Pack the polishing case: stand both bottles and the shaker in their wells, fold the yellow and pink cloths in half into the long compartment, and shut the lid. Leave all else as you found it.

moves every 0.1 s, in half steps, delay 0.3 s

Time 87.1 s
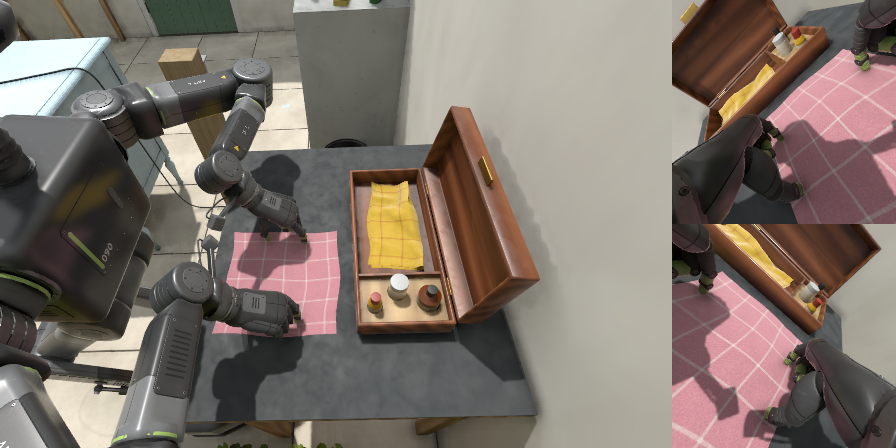C553 R465660312500600500600500510049t515503624i515590626m506544574r490540566l478539560e445599231 L466659361500600500401500511048t515497624i515411626m506456574r490460566l478461559e445610443

Rt500500501 Lt503476500i503508502
Rt500500501 Lt504473497i502511500
Lt503475497i500513499
L503508500i499514499
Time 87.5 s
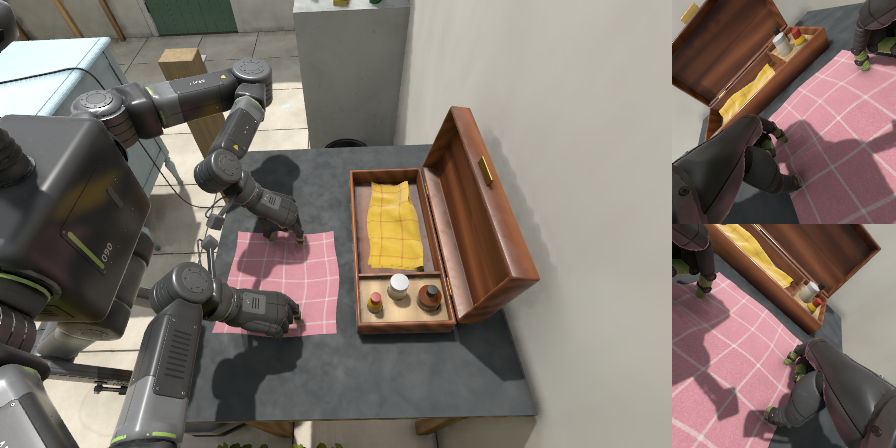C553 R465660312500600500600500510048t515504624i515590626m506544574r490540566l478539560e445599231 L465659361500600500401500511032t516485627i522418628m506456574r490460566l478461559e445610444

Ri500499500 Li499512499
Rt500506500i500494500m500500499r500500499l501500499 Li499511499
Rt500513500i500487500m500500497r500500497l501500497 Li499512498
Rt501518500i501484500 Li499512498
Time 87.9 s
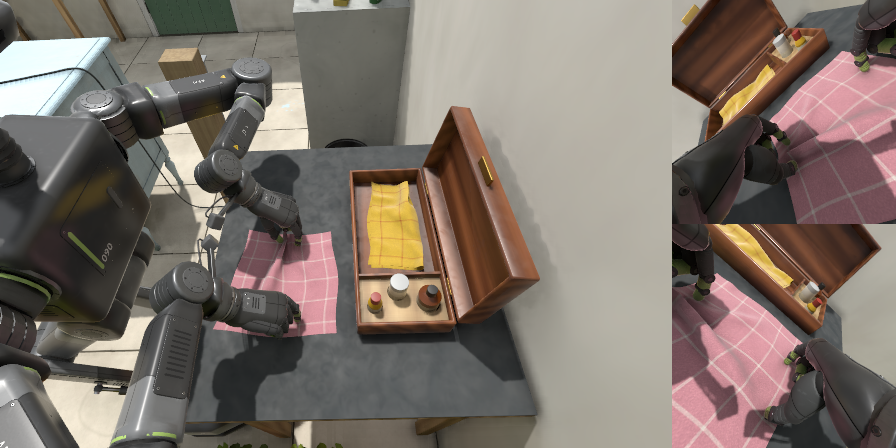C553 R465660312500600500600500509049t515503625i515590626m506544574r490540566l478539560e445599231 L466659361501600500401501511005t519462624i523427628m506456574r490460566l478461559e445610444

Rt501515500i501489500m500500497r500500497
Rt501512499i501494499m500500497r500500497l501501497 Li499512498
Rt500505499i505503499 Li499512498
Rt502520500i505502500 Li499512498
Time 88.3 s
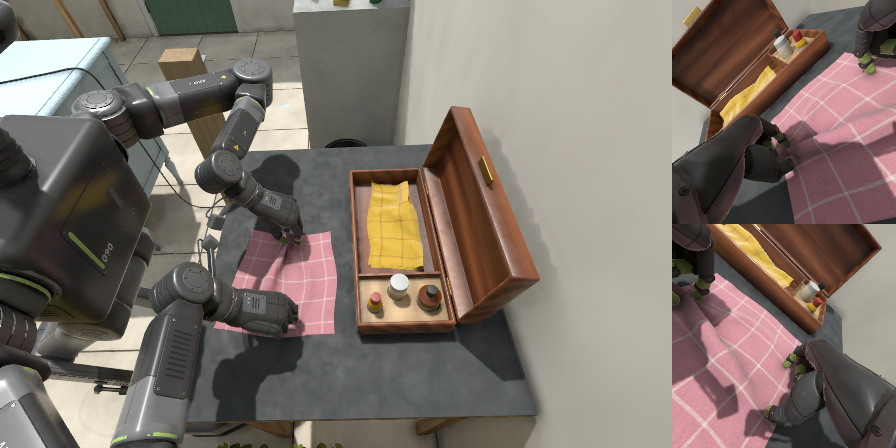C553 R465659312500600500600500510039t515507625i515579626m506544571r490540563l479539557e445599231 L466659361502600499401502511002t519460624i522430628m506456574r490460566l478461559e445610444

Rt501521501i504492501 Li499512497
Ri503493501 Li499513497
R503504500t502525499i502493501 Li499512497
Rt503528498i501493501 Li499510498
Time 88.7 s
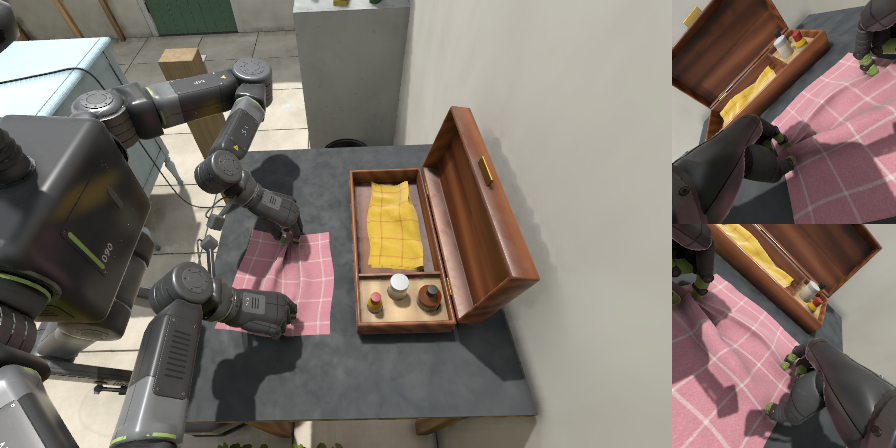C553 R464659312499600500600501510034t515511626i520577626m506544569r490540561l479540554e445598231 L466659361502600499401502511000t519460624i522435627m506456574r490460566l478461559e445610444

Ri500493500
Ri499491500
Ri499490499
Ri499490498
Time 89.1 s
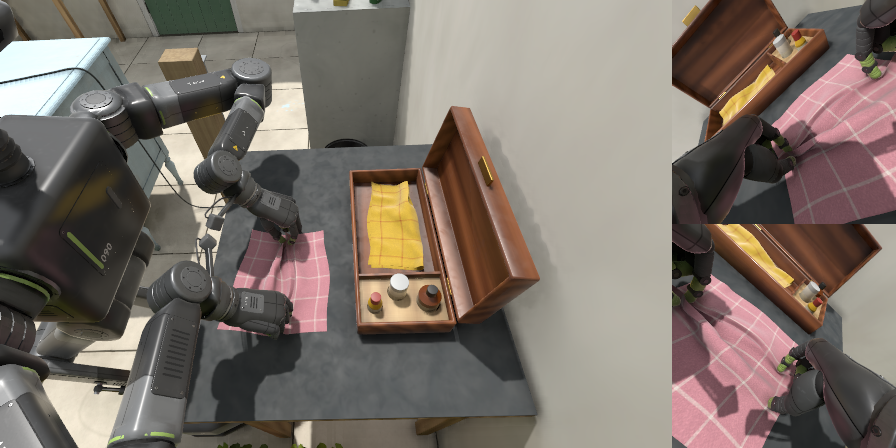C553 R464659312499600500600501510021t515520627i522568627m506544569r490540561l479540554e445598231 L466659361502600500401502511000t519460624i521442626m506456574r490460566l478461559e445610444

Rt503519495i499490497
Rt503524494
Rt503524493
Rt502511497i500499500
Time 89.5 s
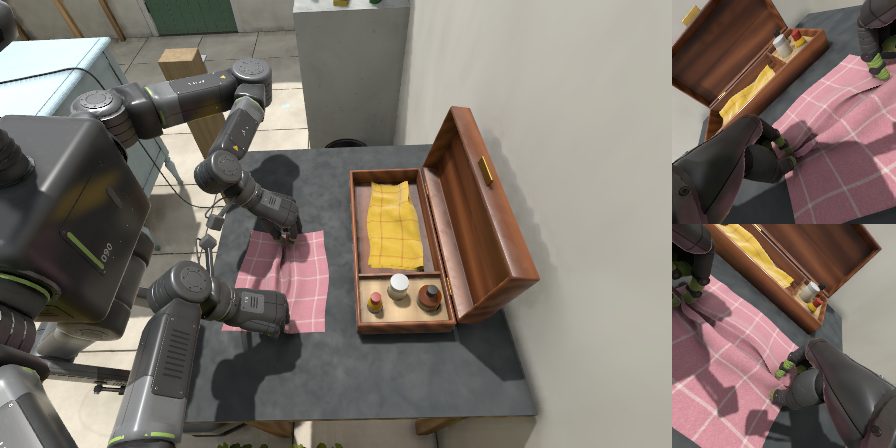C553 R464659312499600500600501510008t516527627i521556625m506544569r490540561l479540554e445598231 L466659361501600500401501511000t519461624i521442626m506456574r490460566l478461559e445610444

Rt501505499
Rt501503499
R501502498t501502499 L496502502
R500500500 L496498502
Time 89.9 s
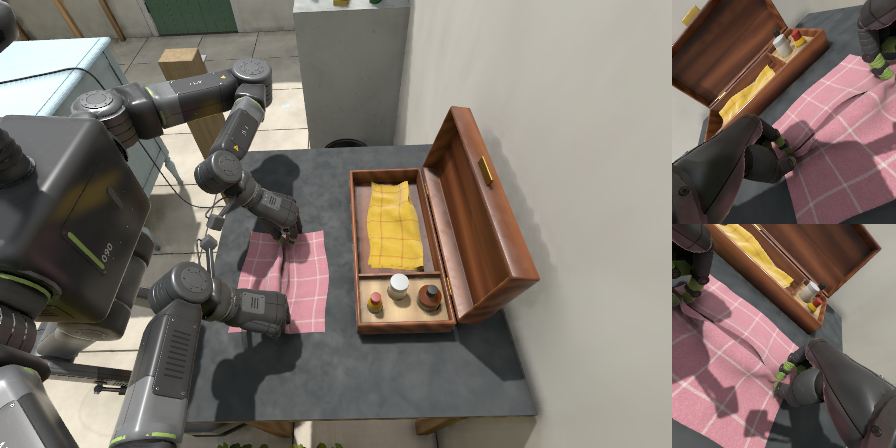C553 R465659312500600500600500510000t517539625i521554625m506544569r490540561l479540554e445599231 L466659361501600500401501511000t519461624i521443626m506456574r490460566l478461559e445610444

R500498500
hold
hold
L499496502
R497494500 L499494502e501490498
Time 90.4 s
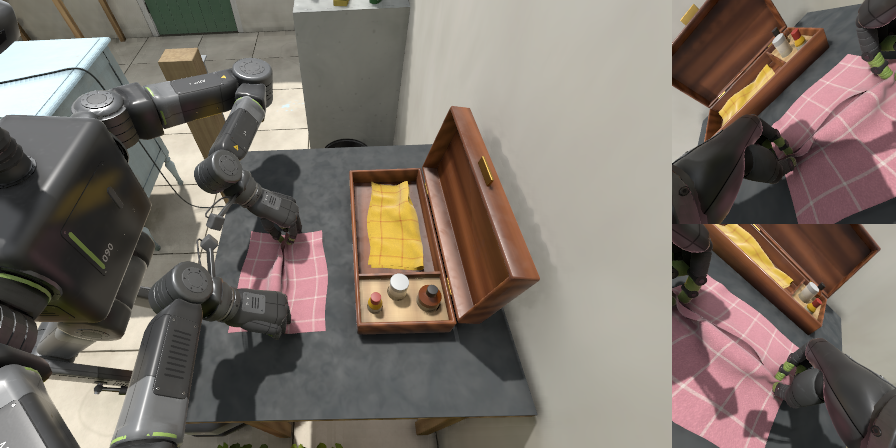C553 R465659312500600500600500510000t517538625i521553625m506544569r490540561l479540554e445599231 L465659361500600500401500511000t519461624i521444626m506456574r490460566l478461559e445610444

R499488502 L500488500
R499472502503500500500 L497474497499500502500
R497454503e495468496 L498454496497500500500
R499434504504500501500e491456492 L498436496494500500500
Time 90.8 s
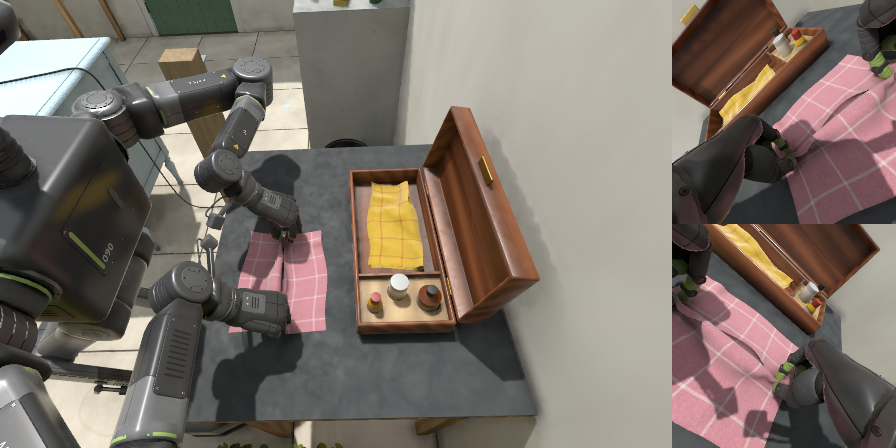C553 R465658312500600500600500510000t517538624i521554625m506544569r490540561l479540554e445598231 L466658361500600500401500511000t519461624i521445626m506456574r490460566l478461559e445609444

R498426506504500501500 L498428496
R498428506504500501500 L498430496496500502500
R497442503503500500500 L498442496497500500500
R500466503 L498466499
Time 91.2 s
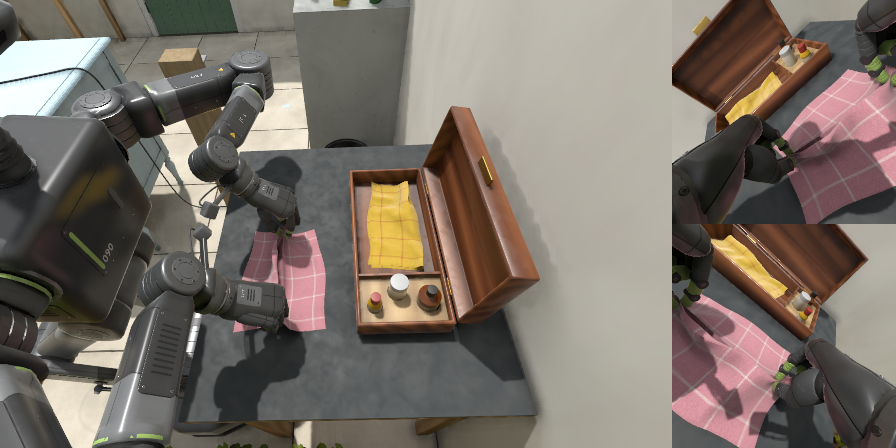C553 R465647313500600503600500509000t518538624i521554625m506544569r490540561l479540554e444591230 L466647360500600497401500511000t519461624i521445626m506456574r490460566l478461559e445603444

R499486502 L497486500
hold
hold
hold
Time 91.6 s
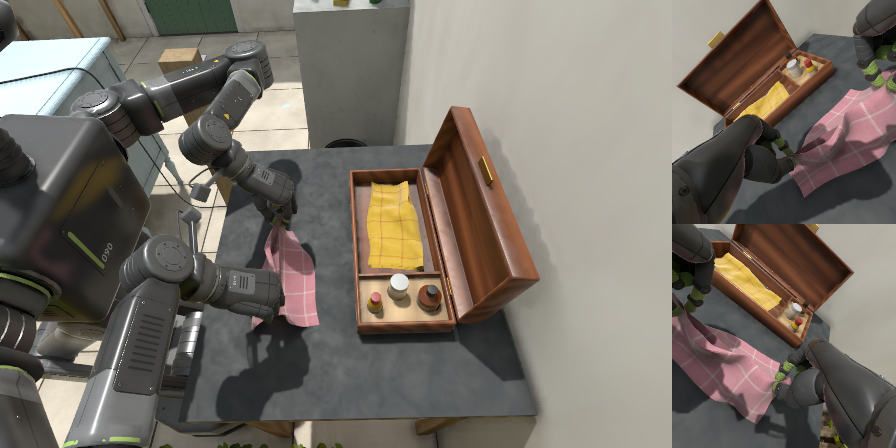C553 R465640313500600504600500509000t518538624i521554625m506544569r490540561l479540554e443587230 L465640360500600496401500511000t519461624i521445626m506456574r490460566l478461559e446599444

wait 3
R500470500 L500470500
R503442505 L503442505
R519422521 L517422520e484456518
R534430540500498500500 L533430538500498500500e472464536
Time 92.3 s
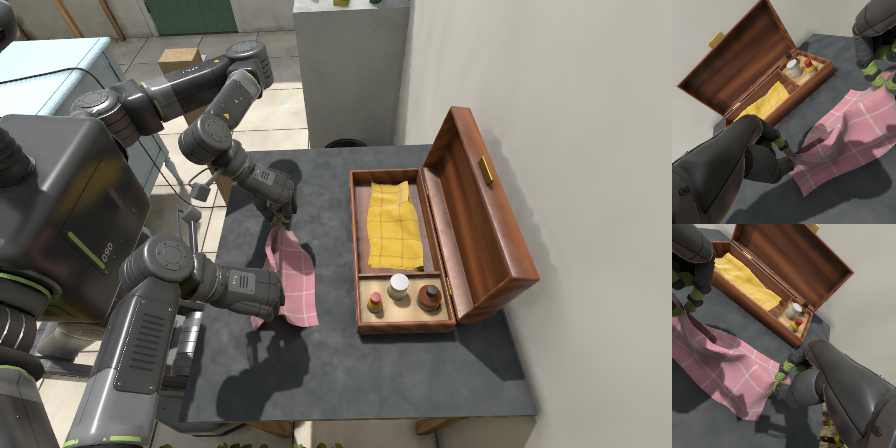C553 R465638313500600504600500509000t518538624i521554625m506544569r490540561l479540554e443586230 L466638360499600496401500511000t519461624i521445626m506456574r490460566l478461559e446598444

R556450561 L554450559
R570476572500498500500e545482570 L567476573
R577490579500498500500e547488574 L573492581500498500500
R579496580500496500500 L573496581
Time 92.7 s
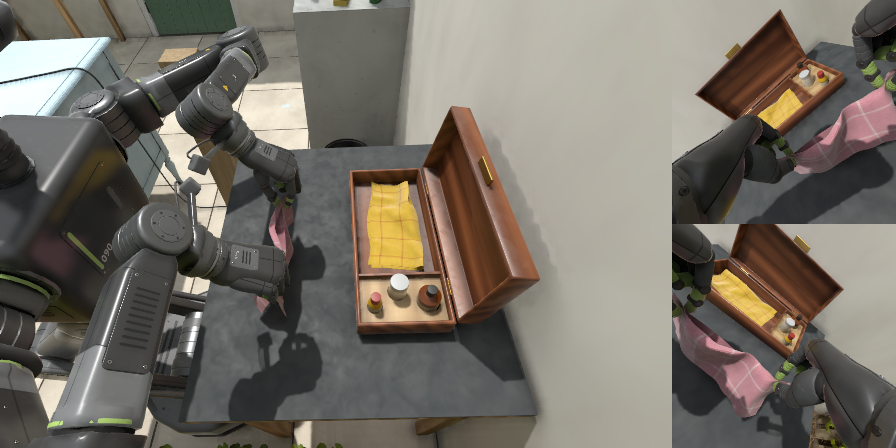C553 R473625322500600504599500510000t518538624i521554625m506544569r490540561l479540554e446579236 L473625368500600496401500510000t519461624i521445626m506456574r490460566l478461559e441592449

R577498579 L572496579500498500500
R573498575501498498500 L570496575
R562498563 L559498563500496497500
R546498545 L543498545
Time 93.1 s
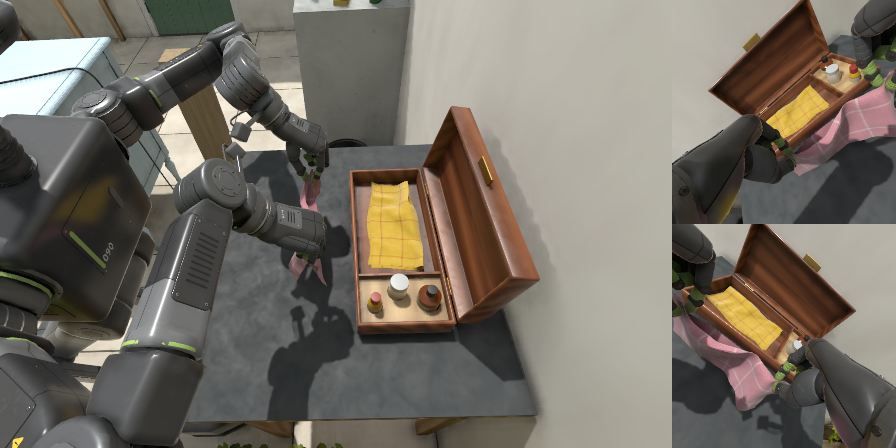C553 R489624338499600503599501512000t518538624i521554625m506544569r490540561l479540554e455578252 L488624385499600496400499509000t519461624i521445626m506456574r490460566l478461559e432594458

R526498522 L523496522
L508496506500500500500
hold
R497498497501498498500 L497498497
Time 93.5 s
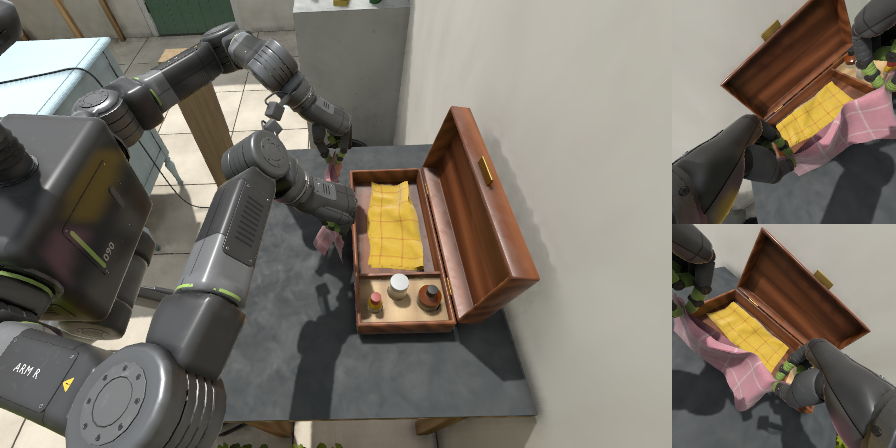C553 R497624347499600504599501512000t518538624i521554625m506544569r490540561l479540554e459578262 L496624393500600496400500508000t519461624i521445626m506456574r490460566l478461559e429596461

hold
hold
hold
hold
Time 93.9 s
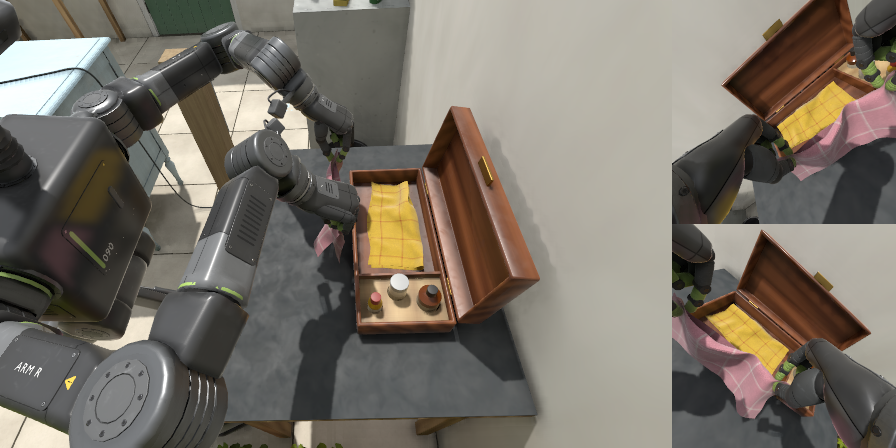C553 R497624347499600504599500513000t518538624i521554625m506544569r490540561l479540554e459578262 L496624393500600495400500508000t519461624i521445626m506456574r490460566l478461559e428596461

R497498495 L497496495
hold
hold
hold
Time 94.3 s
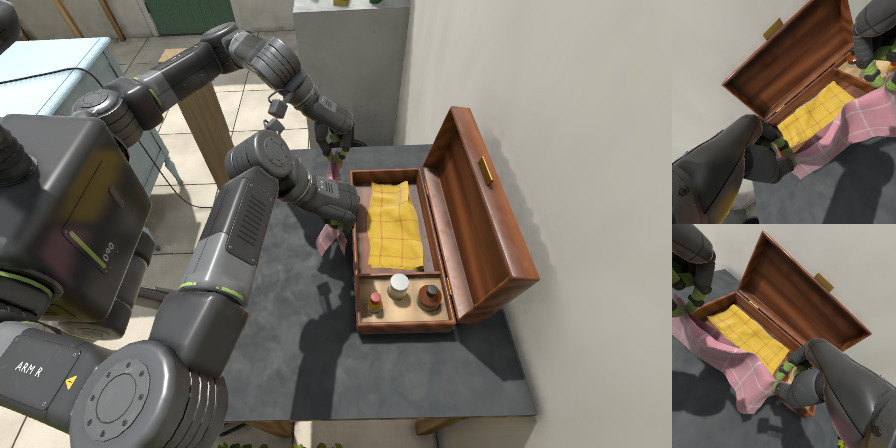C553 R497624346499600504599500513000t518538624i521554625m506544569r490540561l479540554e459579262 L496624393500600495400500508000t519461624i521445626m506456574r490460566l478461559e429596461

L498498499
hold
hold
hold
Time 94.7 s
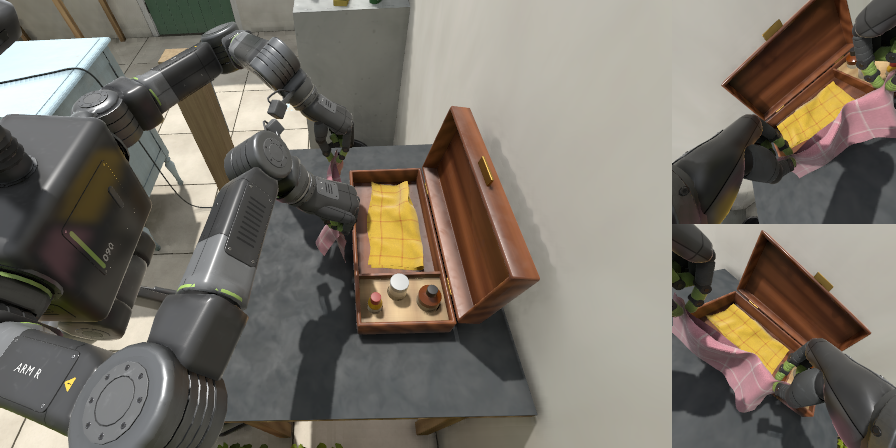C553 R497624346499600504599500513000t518538624i521554625m506544569r490540561l479540554e459579262 L496624393500600495400500508000t519461624i521445626m506456574r490460566l478461559e429596461

hold
hold
hold
hold
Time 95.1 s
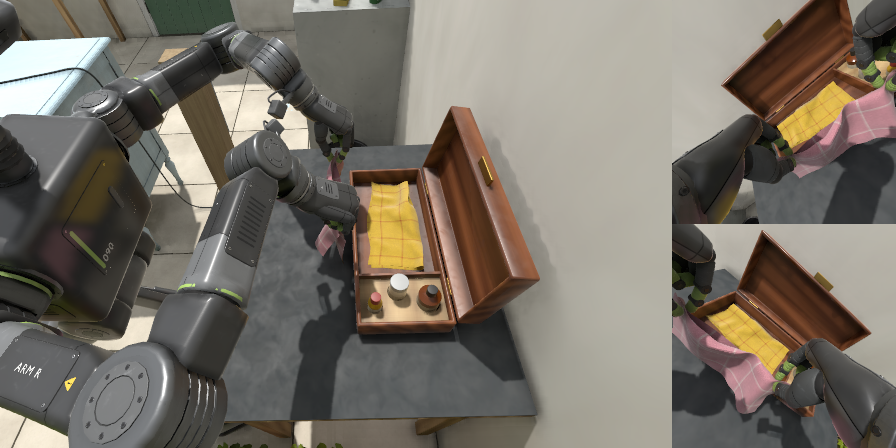C553 R497624346499600504599500513000t518538624i521554625m506544569r490540561l479540554e459579262 L496624393500600495400500508000t519461624i521445626m506456574r490460566l478461559e429596461

hold
hold
hold
hold
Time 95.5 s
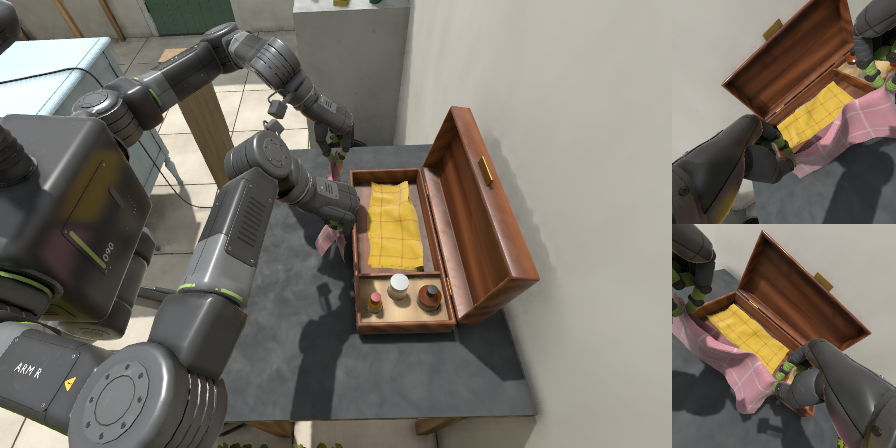C553 R497624346499600504599500513000t518538624i521554625m506544569r490540561l479540554e459579262 L496624393500600495400500508000t519461624i521445626m506456574r490460566l478461559e429596461

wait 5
R518480497 L518480497
R539464497 L540464500
R555452497498500499500 L555454500501500498500
R559458498500500497500 L558456500503500497500e530474471
R559466498500502494500 L558466500502500494500
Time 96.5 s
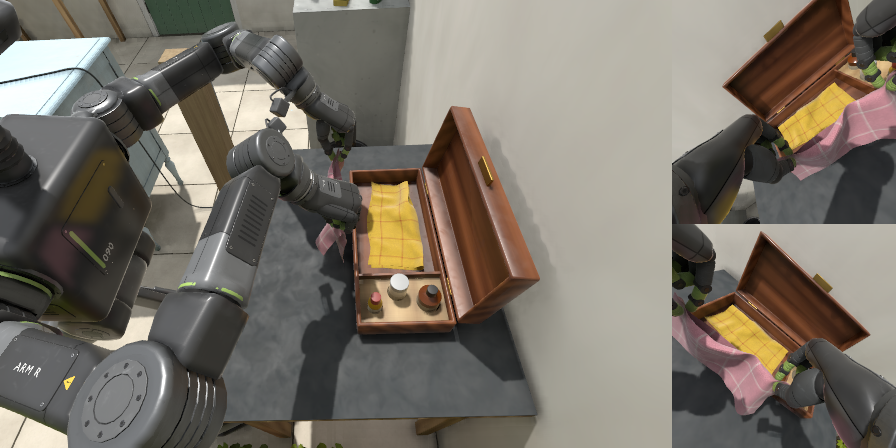C553 R501621346500600504599500513000t518538624i521554625m506544569r490540561l479540554e459578263 L500621393500600495400500508000t519461624i521445626m506456574r490460566l478461559e431595459

R552482497499502492500 L552480500502500491500
R532508496 L534510500
R513532498500500494500 L514532499500500494500
R504548498501500496500 L503548500500498494500
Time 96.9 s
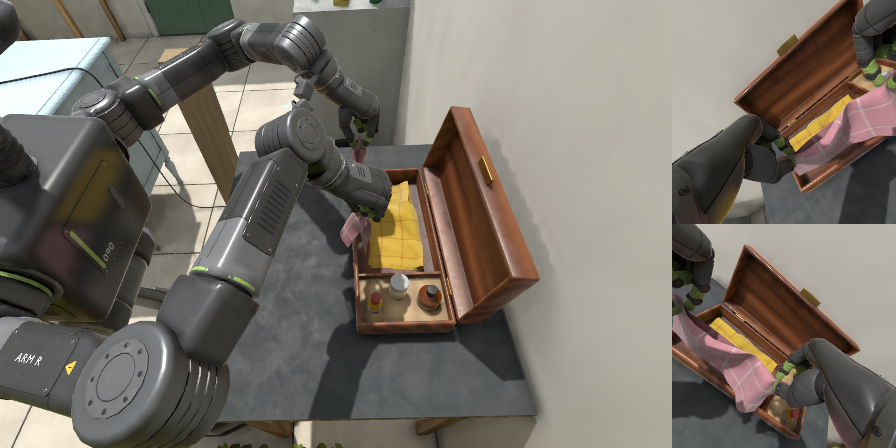C553 R513615346502600503599498513000t518538624i521554625m506544569r490540561l479540554e459576267 L512615393502600497400503508000t519461624i521445626m506456574r490460566l478461559e436592454

R504552498502500494500 L504550498500498494500
R511554496502500494500 L510552498500500494500
R517554496501500493500 L518552497500500494500
R525552498501500493500 L524552499501500493500
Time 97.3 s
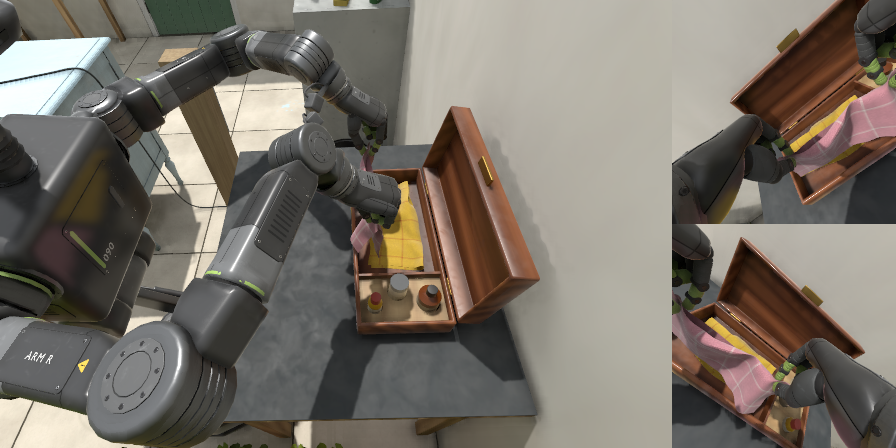C553 R516624346506600504599494513000t518538624i521554625m506544569r490540561l479540554e460580266 L515625394506600497400506507000t519461624i521445626m506456574r490460566l478461559e436596455

R533550499501500493500 L530552499501500493500
R538550498501500493500 L537550500501500493500
R542548497499500492500 L543548499499500492500e512520486
R542548497499500492500 L544546501501500490500
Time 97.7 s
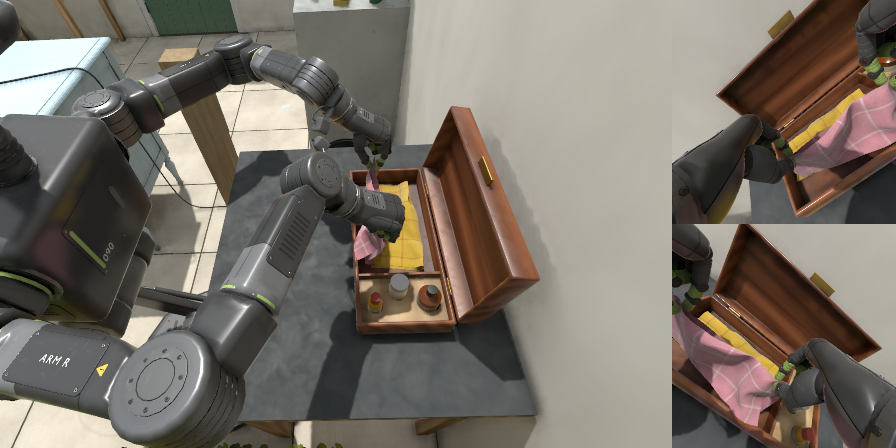C553 R521634346510599504599490513000t518538624i521554625m506544569r490540561l479540554e461586267 L519634394510599497401510508000t519461624i521445626m506456574r490460566l478461559e436601454

R544546495499500492500 L544546501501500490500
R545546496499500492500 L544546501502500491500
R545546496499500492500 L544546501502498491500
R539542497499500492500 L541542501501500493500
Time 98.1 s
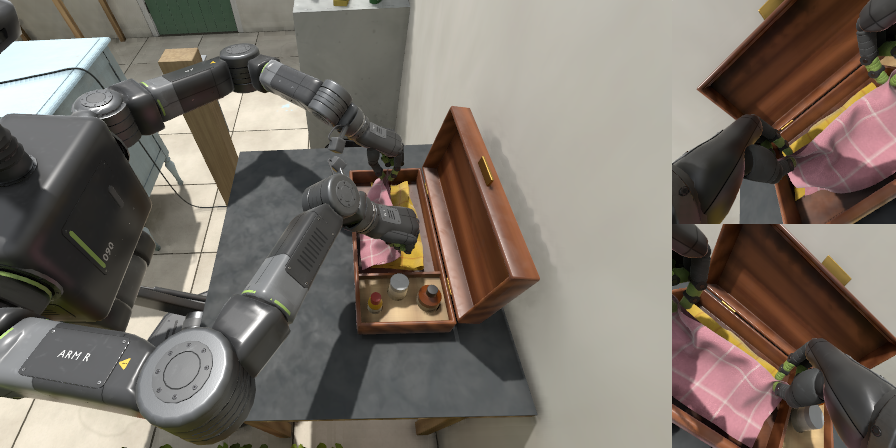C553 R530644346515599503598485513000t518538624i521554625m506544569r490540561l479540554e463592270 L529644394515599497402515508000t519461624i521445626m506456574r490460566l478461559e439606451

R532538496499500492500 L534536500501500493500
R520522498 L521520500500500494500
hold
hold
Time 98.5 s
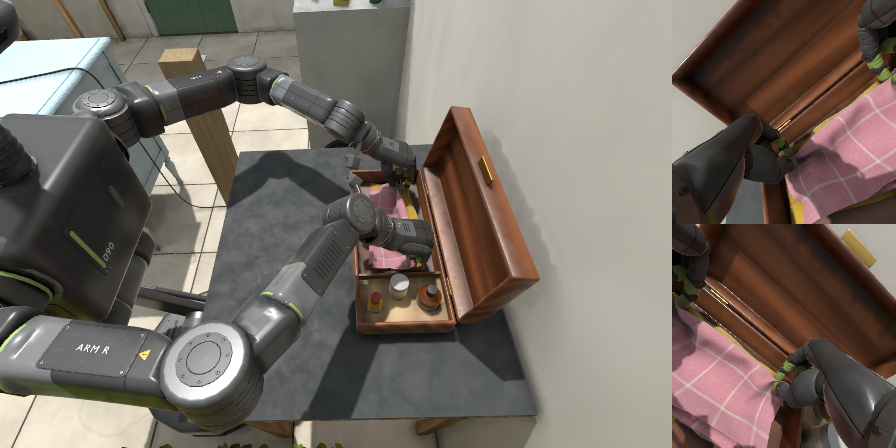C553 R538653346520598503597480513000t518538624i521554625m506544569r490540561l479540554e463598274 L537653395519598498402519508000t519461624i521445626m506456574r490460566l478461559e441611447

R497496497
hold
Rt497492500i494509501m500500506r500500505l500499504 Lt495508500i494493500
Rt497485500i492516500 Lt494515500i492486499
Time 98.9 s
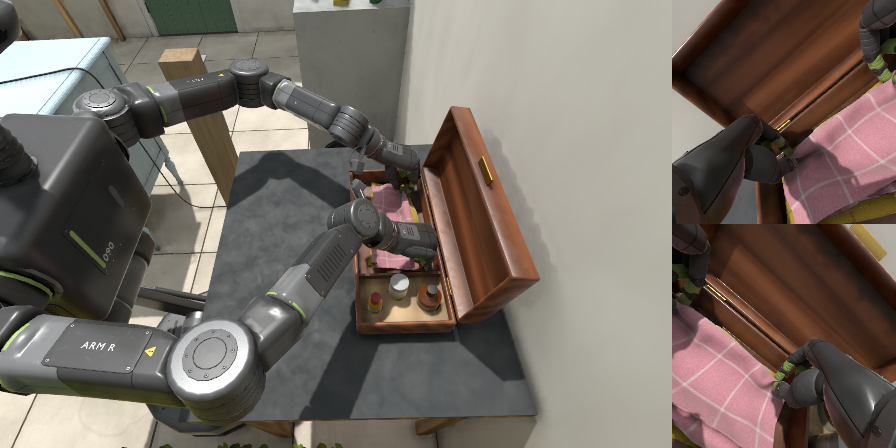C553 R540654346521598503597479513000t518538624i521554625m506544569r490540561l479540554e464599274 L538654395521598498403521508000t519461624i521445626m506456574r490460566l478461559e442611447

Ri493516500 Lt495516499i493485499
Rt499493500i498507500m500500501r500500502l500500502 Lt499508500i498493500
Rt500499500i500501500 Lt501501500
Li500502501
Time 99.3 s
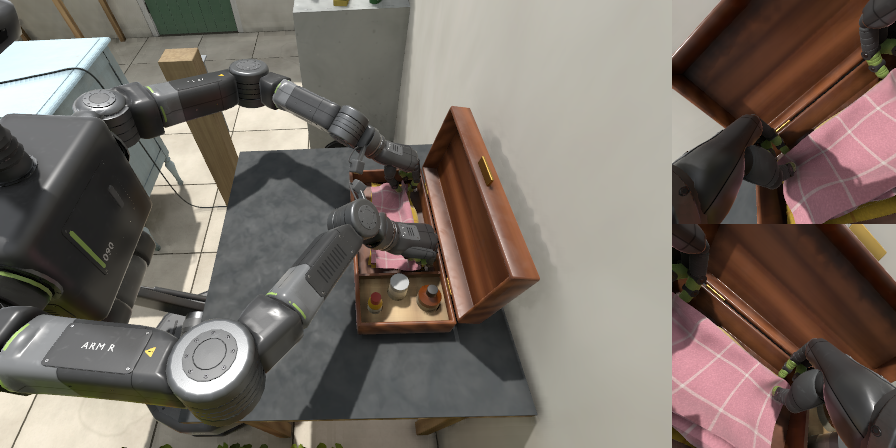C553 R540654346521598503597479513016t515525624i515569625m506544575r490540565l479539558e464599274 L539654395521598498403521508016t514475624i515432625m506456575r490460566l478461559e442611447

Rt500501500 Lt501498500
Ri500499500
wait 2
R496468499 L497466497
R493436499 L493436496
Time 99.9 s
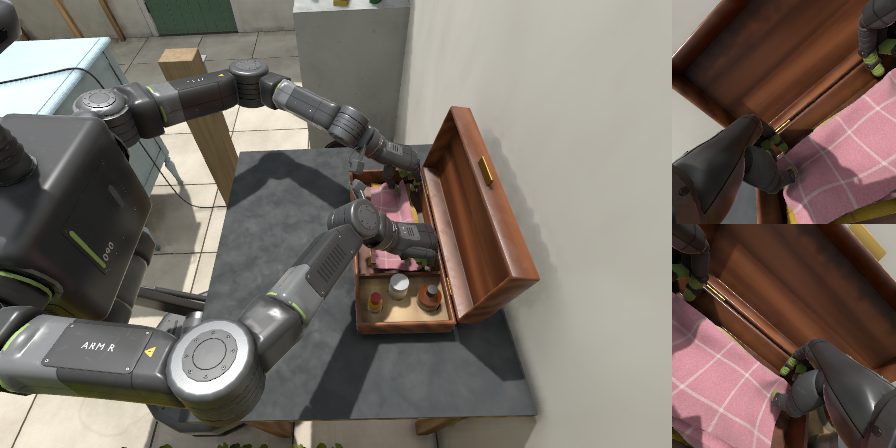C553 R540654346521598503597479513014t515526624i515567625m506543574r490540566l479539559e464599274 L539654395521598498403521508014t515474624i515433626m506456574r490460566l478461559e442611447

R481406497 L481406497e498456512
R467404496 L466404497e490456518
R461414496 L462414499e487460518
R464436499 L466436497
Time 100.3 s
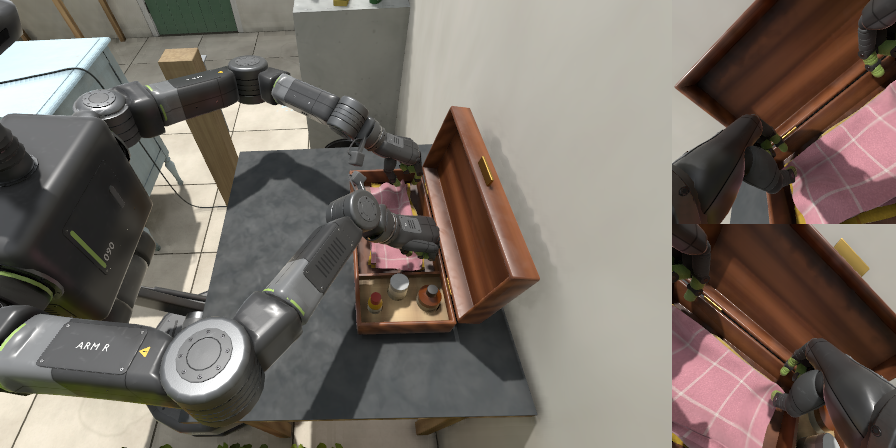C553 R538644346521598503597479513014t515526624i515567625m506543574r490540566l479539559e463594273 L537644395521598498403521508014t515474624i515433626m506456574r490460566l478461559e442607448

R479466497 L479466500
R493486499
hold
L500496497
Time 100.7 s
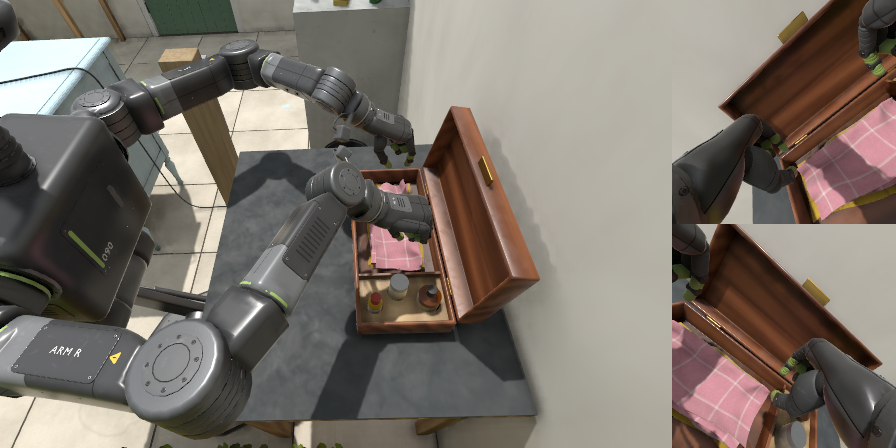C553 R532631346521598503597479513014t515526624i515567625m506543574r490540566l479539559e462586270 L531631395521598498403521508014t515474624i515433626m506456574r490460566l478461559e439601451

hold
hold
hold
R497496497 L497496497
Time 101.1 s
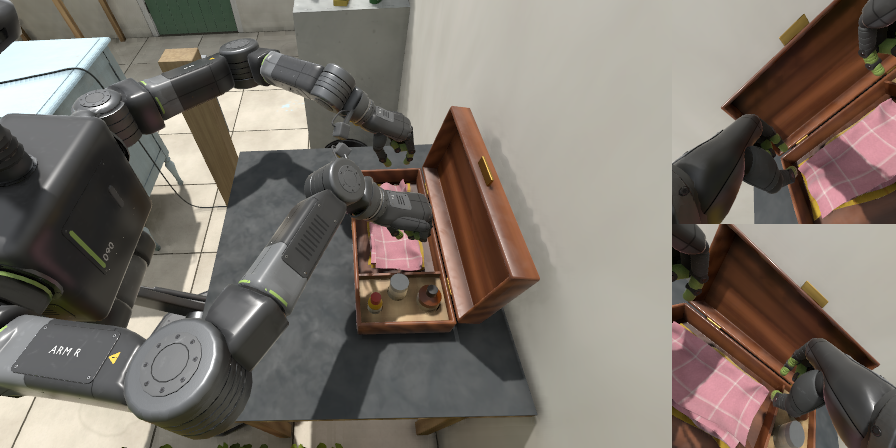C553 R532631346521598503597479513014t515526624i515567625m506543574r490540566l479539559e462586270 L531631395521598498402521508014t515474624i515433626m506456574r490460566l478461559e439601451

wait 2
R502478507502502488500t500494500i500506500 L471486504t500505500i500495499
R508456515503504479500 L440476509t500507500i500493499
R512436523503506469500 L413466515502498501500
R514428527501508464500 L399464517
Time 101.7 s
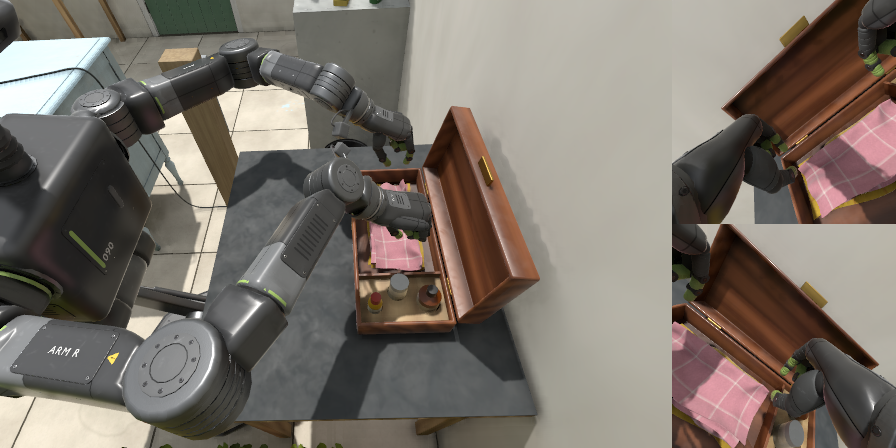C553 R533630346523597503597477512016t515525624i515568625m506543574r490540566l479539559e462586270 L530630395521598498402521508015t515475624i515432626m506456574r490460566l478461559e438601452

R516426527501508462500 L395462518
R519424527502508460500 L394462517500500503500e441482544
R525426526504508461500 L394462517500500506500e441476539
R533428526503508463500 L392462516
